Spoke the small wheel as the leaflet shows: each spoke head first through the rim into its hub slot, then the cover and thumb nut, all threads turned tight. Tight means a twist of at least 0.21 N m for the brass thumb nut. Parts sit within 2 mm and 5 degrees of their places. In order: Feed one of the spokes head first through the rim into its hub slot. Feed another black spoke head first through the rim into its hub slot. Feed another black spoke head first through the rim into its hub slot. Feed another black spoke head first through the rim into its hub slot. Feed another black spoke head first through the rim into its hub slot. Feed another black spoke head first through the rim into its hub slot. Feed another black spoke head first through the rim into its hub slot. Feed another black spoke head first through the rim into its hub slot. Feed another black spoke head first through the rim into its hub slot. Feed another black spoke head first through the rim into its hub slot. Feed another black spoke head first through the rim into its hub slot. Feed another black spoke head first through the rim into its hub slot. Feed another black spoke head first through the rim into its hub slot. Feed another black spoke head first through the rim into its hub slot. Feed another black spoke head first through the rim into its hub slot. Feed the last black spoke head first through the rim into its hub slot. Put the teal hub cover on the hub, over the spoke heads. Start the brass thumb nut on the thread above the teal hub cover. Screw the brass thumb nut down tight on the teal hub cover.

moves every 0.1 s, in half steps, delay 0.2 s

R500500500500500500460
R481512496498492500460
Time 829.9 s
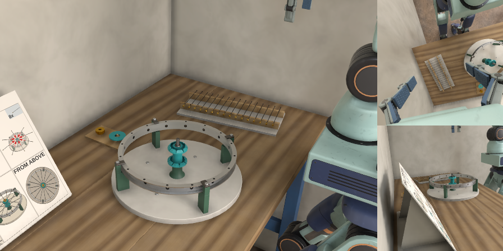C531 R579587549500600499450500414138e618505471

R451530489497482497460
R422548480495472497460
R404562472495462497460
R395568464494458499460
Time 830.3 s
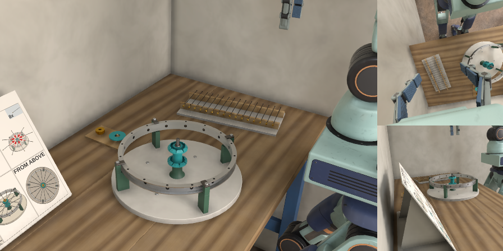C531 R570593546502600497461498408101e611504474

R395566456496458501460
R399564450497456503460
R402562443501456506460
R404562437503456507469
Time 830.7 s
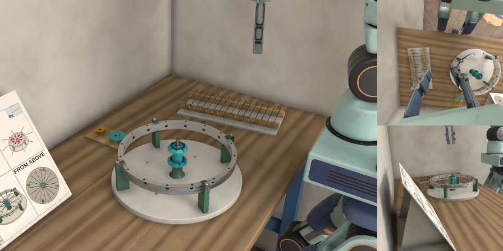C531 R550606539505600494488495401050e599504478

R406560434503454507500
R405562429503454507500
R407562430505454507500
R420552439505460507500
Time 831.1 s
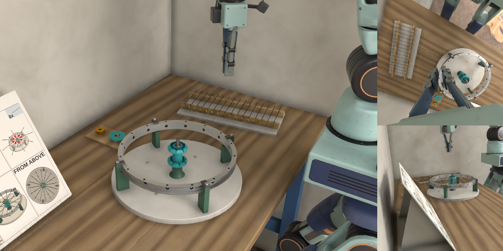C531 R526622523503600497527496404012e583507478

R439540451503470505500
R460526468501480504500
R482510488
hold
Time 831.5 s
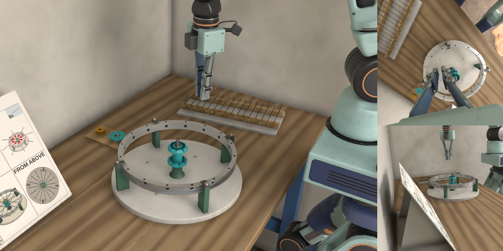C531 R512631512501600500549500413012e574510477

hold
R501502504500500500500
R494512534500492500500
R488524569500482500500
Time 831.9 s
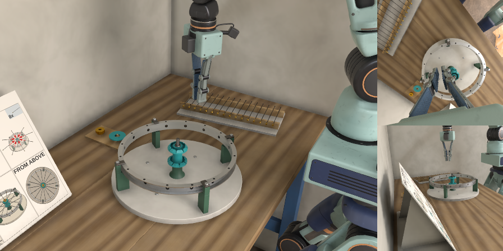C531 R512631512500600500550500413012e573510477

R484536599500474500500e442530540
R482542613500468500500
R481546621502466500500
R480548625502466500500
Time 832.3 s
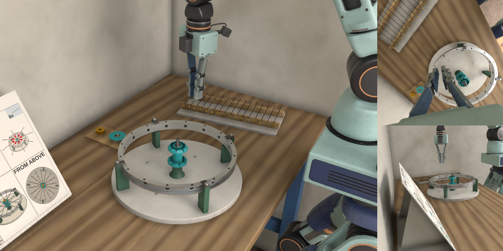C531 R509637528501600499562499422012e565514482

R480546623502468502500
R481546619502468502500
R481552621502468502500
R480556614502468502500
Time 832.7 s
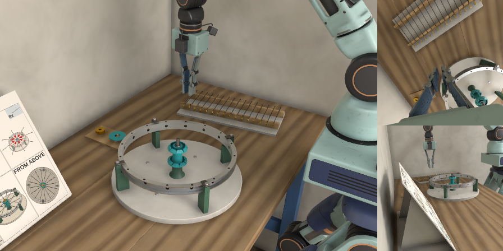C531 R504649559501600499582499443012e551530505

R484560599502472502500e478580571
R487564583503478503500
R491556549504486501500
R496538519
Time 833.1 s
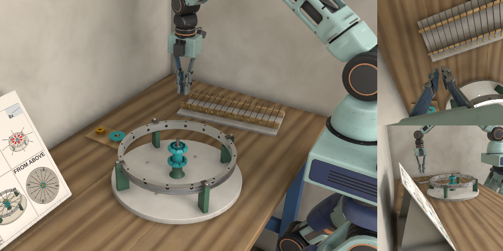C531 R501662581501600498592499462012e546548521

R497518503
hold
hold
hold
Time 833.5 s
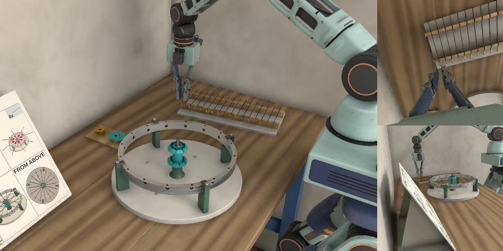C531 R500668583501600500593499464012e545552524

R500516502
R502532502
R502534500
R502524500
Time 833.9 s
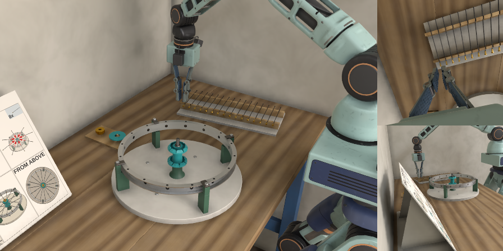C531 R500671583501600500593499464012e544554525

R502520500
R502518500
hold
hold
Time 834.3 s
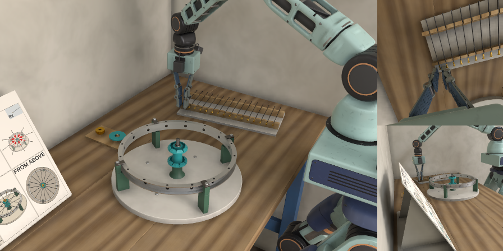C531 R501676584501600500593499464012e544556526

hold
R498500500500500500488
hold
hold
R500500500
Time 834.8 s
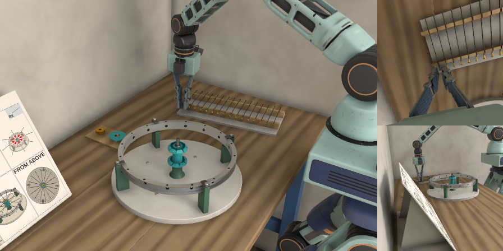C531 R501676583501600500593499464009e544557526

hold
hold
hold
hold
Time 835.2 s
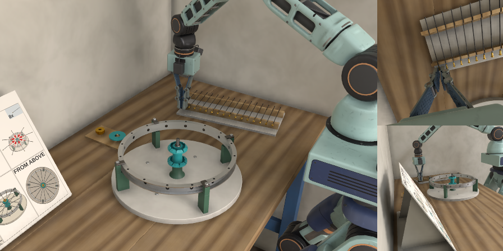C531 R501676583501600500593499464005e544556526

R500494498
R502484498500502500500
R506464491500516500500
R508448483498532502500
R513446470498554502500
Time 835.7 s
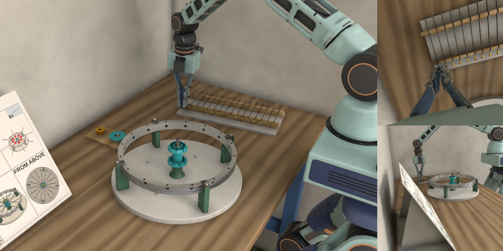C531 R501674583501600500592500461005e544555525

R518452459496576499500
R519460453494584499500e495458450
R519464453494586499500
R519468453494586499500
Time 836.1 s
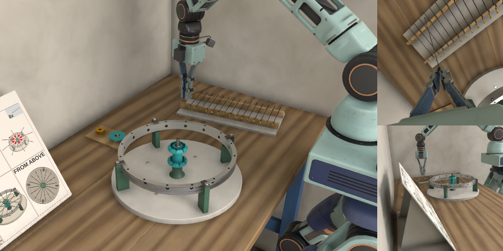C531 R504662576499600499565500424005e546545518

R518470455494586499500
R520470455495586497500
R520472455495584497500
R519472453493584496500e501476451
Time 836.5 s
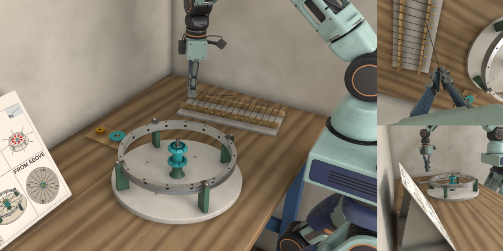C531 R509654564498600496496496400005e546534505

R518472455493584496500e499478451
R518474455493586496500e503476451
R521474453493586496500
R521474453493586494500
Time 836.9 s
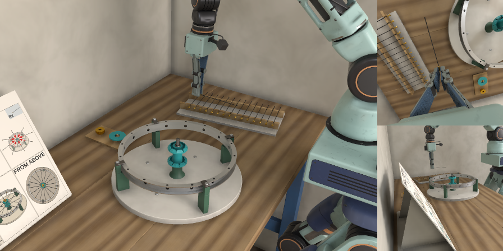C531 R513649555496600494443493418005e547530496

R519474453493586494500
R518474455491584494500
R520474455491586494500e511484453
R521474453491586494500e513486452
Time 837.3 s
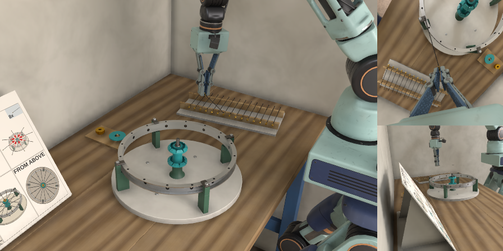C531 R518643544495600492403493478005e550523484

R518476455491582494500e515486454
R514478464493568494500e512488464
R511484472493552494500e510492474
R506492485497528495500
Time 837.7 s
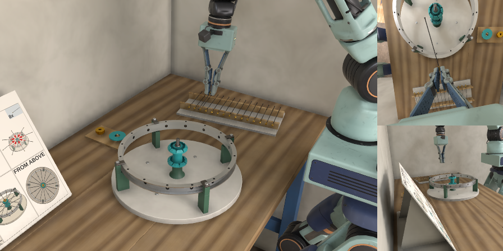C531 R521638535493599490406497533005e553520475

R503498497498508498500
hold
hold
R511504523509500496500
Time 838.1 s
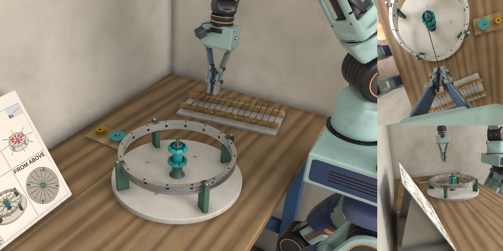C531 R523636532494599489413500550005e555519472

R528508547519500488500
R540510567528500484500
R546514578533500481500
R544520576533500481500
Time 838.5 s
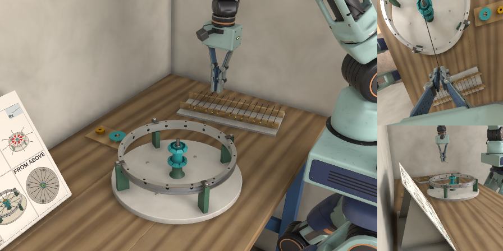C531 R528638542501600501413500550005e552521470

R540528567533500481500
R526538541526500485500
R511544515516500491500
R498538498507500495500
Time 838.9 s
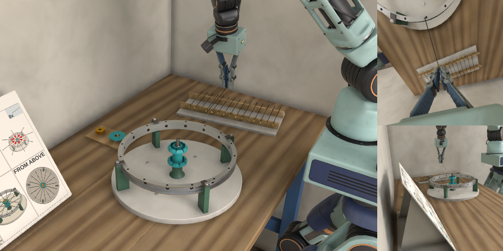C531 R536644555514596523413501550005e543528467

R496528491502500498500
R495516493
hold
hold
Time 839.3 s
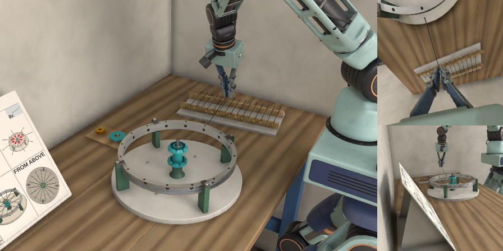C531 R536650554516595526414501550005e539532466

hold
R497502493
R493504486
R489506483
R489506483e493508484
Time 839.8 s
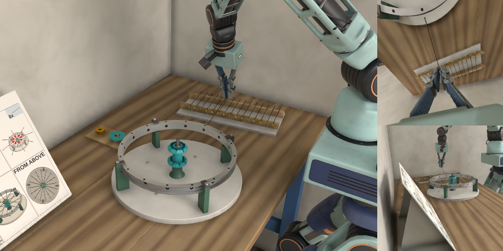C531 R535650554516595526414501550005e539532466

R491506486
R492504488
R495504493
hold
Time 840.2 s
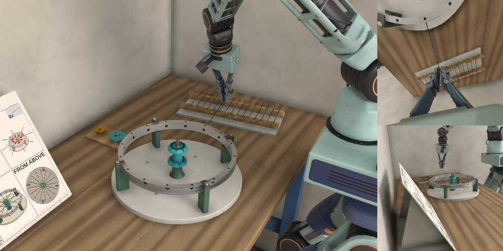C531 R533652550516595526413501550005e538534462

hold
hold
R488498481507500497500
R476500460514500493500
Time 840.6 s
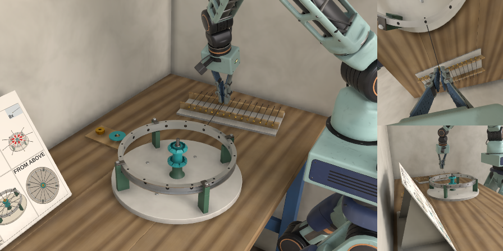C531 R533652549516595526414501550005e538534462

R466504443519500488500
R461510436522500486500
R462518434524500485500
R463524436522500486500
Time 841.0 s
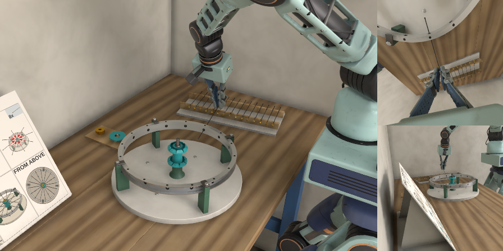C531 R526653538523590538414500550005e536543442

R470524450517500489500
R479520466512500492500
R489512483
hold
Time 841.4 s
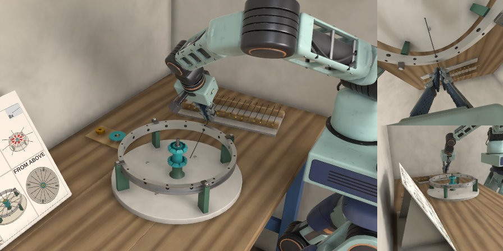C531 R519657527530581551414501551005e536559424

hold
R500500500500500500500
R500500500
R500500500500500500510
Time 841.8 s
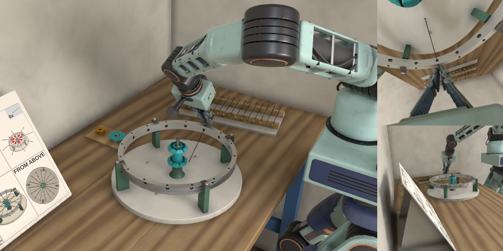C531 R519658526530581551414501550005e536560423

R500500500500500500507
hold
hold
R498496498
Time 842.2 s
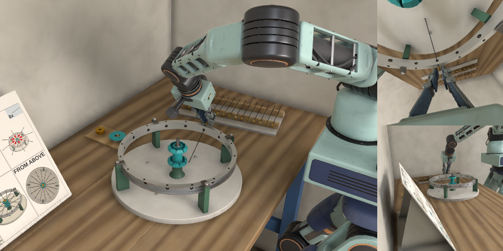C531 R519658526530580551414501550013e536560423

R491486484
R481480467502500498500
R475496457
R471518455502500498500
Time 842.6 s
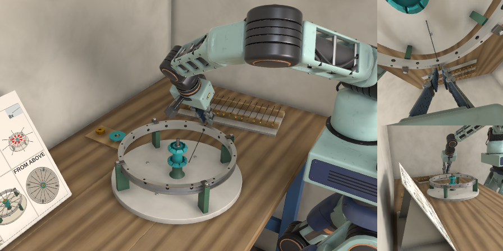C531 R517655523531580551414501550013e538560420

R476536462e499542477
R484548472502500498500e493546484
R495548493e488536497
R504542509502500500500
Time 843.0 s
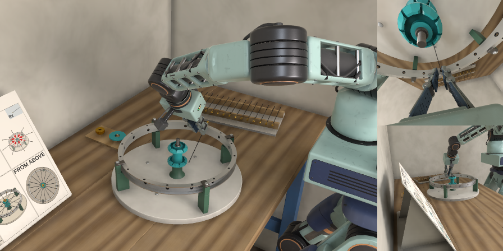C531 R512662514532579553414501551013e538568415

R506524512
R503508505
hold
hold
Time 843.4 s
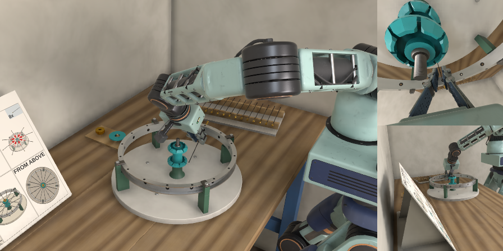C531 R513668516532578554414500551013e536572416

R500500500500500500487
hold
hold
hold
hold
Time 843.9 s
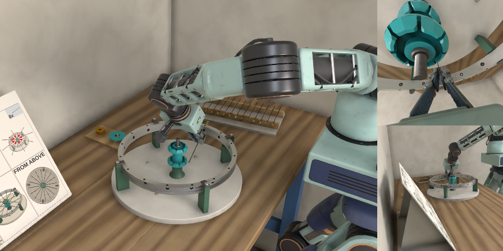C531 R513668516532578554414500551001e536572416

hold
hold
hold
R500498498495500503500
R498496498490500506500
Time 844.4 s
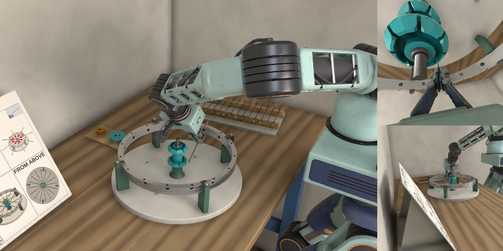C531 R513668516532578554414500551000e536572416

R498494498483502511500
R498492498476500513500
R500490500472500516500
R498490498469500518500
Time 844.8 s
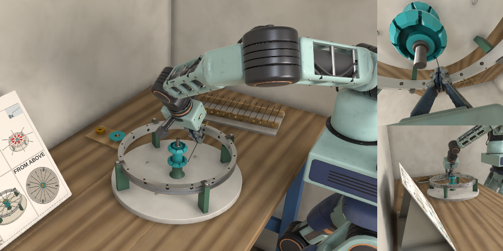C531 R512667515527585546414500551000e536561422

R498490500469500518500
R500490500469500518500
R500490500469500518500
R498490498474500515500
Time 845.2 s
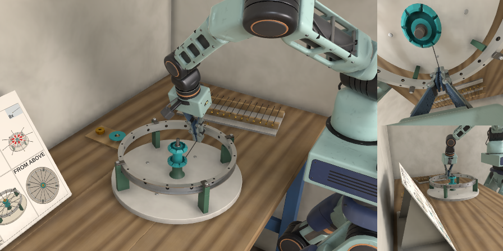C531 R512665515515596525414500550000e537543440

R495494493483500511500
R493498486490500506500
R489500483
R489502483
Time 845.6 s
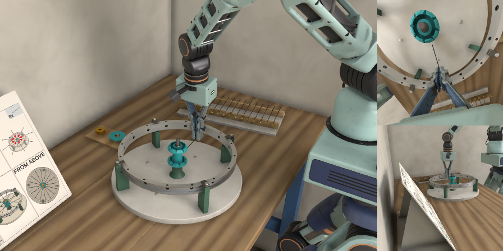C531 R512664514506599510414500550000e539535451

R491502486502500498500
R492504488505500497500
R495506493507500495500
R497508493510500494500
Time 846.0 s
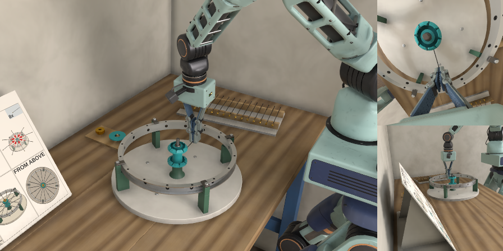C531 R509664511505599509414500550000e539536448

hold
R497502495502500498500
hold
hold
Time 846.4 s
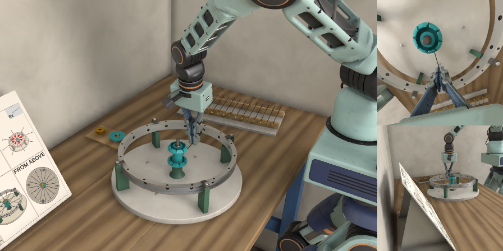C531 R509665511509598515414500550000e539539444

R497502495500500500510
R497502495500500500506
hold
hold
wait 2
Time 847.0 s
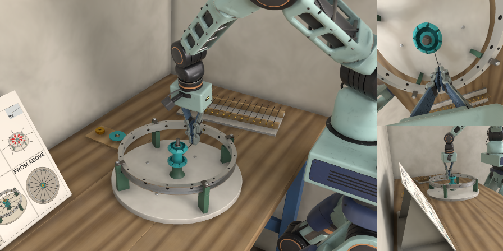C531 R509665510509598515414500551000e539539443

R500496500
R500484502498496500500
R498470508496486499500
R496464526495462497500e510476527
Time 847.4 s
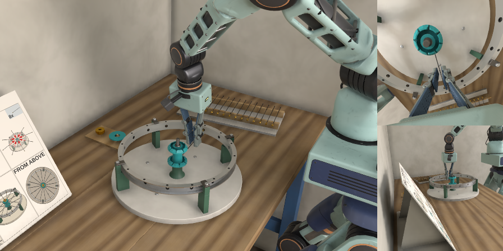C531 R509665510509598515414501550012e539538443

R496468546494438492500e507474549
R496476561490424491500e504474573
R497484565490418491500e502478582
R497490569490414491500
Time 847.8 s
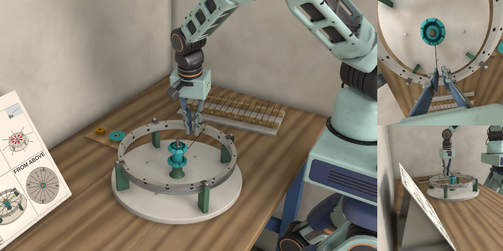C531 R508658515508599514403505524012e541534449

R497492567492416492500
R497494567491416494500
R497494567491414494500
R497498567493414496500
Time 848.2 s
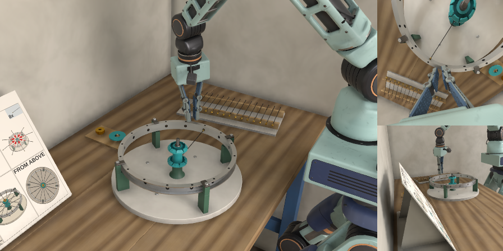C531 R508655532507599510412511454012e542529472

R497500565493414496500e509504570
R498502563493414496500e507508567
R496504563493412496500e509510570
R497506565494414499500e513514571
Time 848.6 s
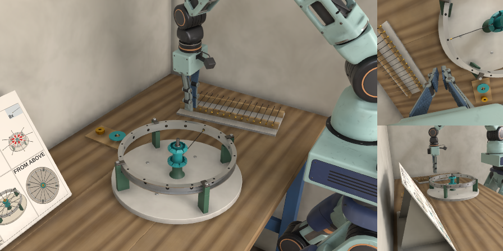C531 R507655545505600507452509413012e543530485

R497508565494414499500
R498508563494414499500
R498510563496414499500
R497514565496414501500
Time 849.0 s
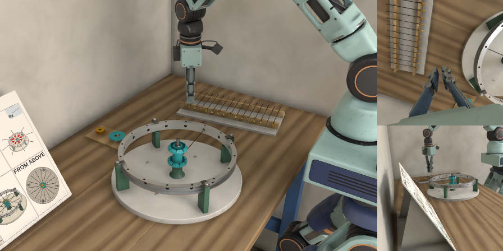C531 R506656559503600504516504401012e545533500

R496516563496416501500
R498524561496418501500
R496532552497428503500e508540555
R499536533499454504500
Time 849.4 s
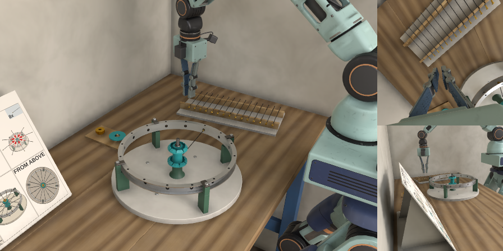C531 R506659573502600501573499432012e549539516

R499534514500478502500
R499520504
hold
hold
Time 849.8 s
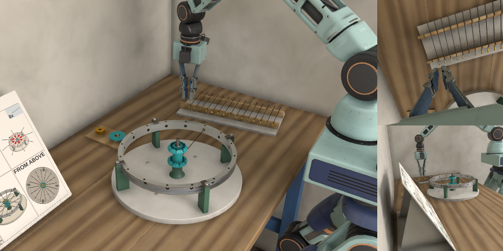C531 R505667581501600499593499464012e550548525

R500498500502500500500
hold
hold
R500520500
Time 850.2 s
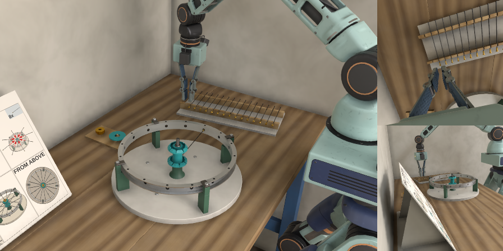C531 R505667581500600500593500464012e550547525

R500536502500502500500
R500536502
R500526500
R500520500
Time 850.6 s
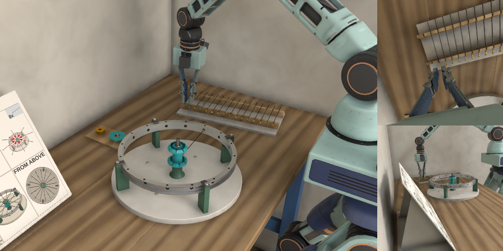C531 R505671582501600500593499464012e549549526

R502516500
R502510498
hold
hold
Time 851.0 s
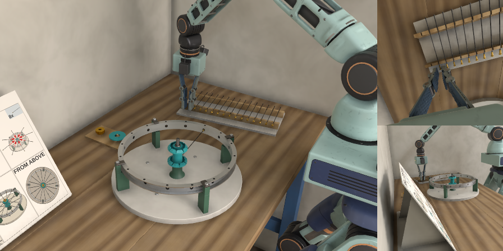C531 R505676582501600500593499463012e548552527

hold
R500500500500500500488
hold
hold
